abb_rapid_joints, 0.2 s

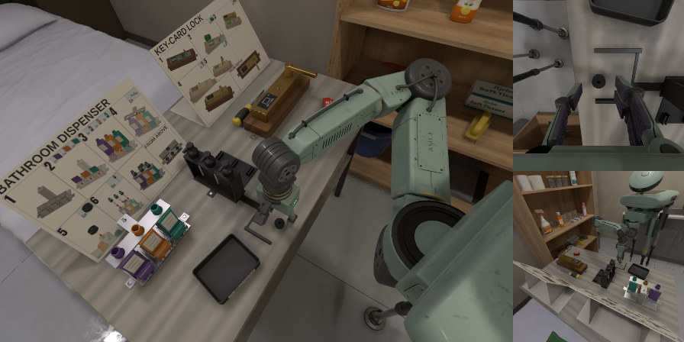R joints 56 103 -73 142 111 -90 159, 494 88 841, -1 0 -100, 95 33 -1, 54. Torso joints 566. Base. Camera 258 271 1509, 48 -28 -83, -61 -79 -9
MoveAbsJ [55.9,103.0,-73.1,141.9,111.5,-90.0,158.8], vmax, fine, tool0;
g_MoveTo 54.5;
Set_torso [565.7];
Set_base [0.0,0.0,0.0];

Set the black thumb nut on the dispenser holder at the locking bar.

MoveAbsJ [55.8,102.5,-75.0,142.7,109.2,-89.0,159.3], vmax, fine, tool0;
g_MoveTo 42.5;
Set_base [0.0,-0.2,0.0];
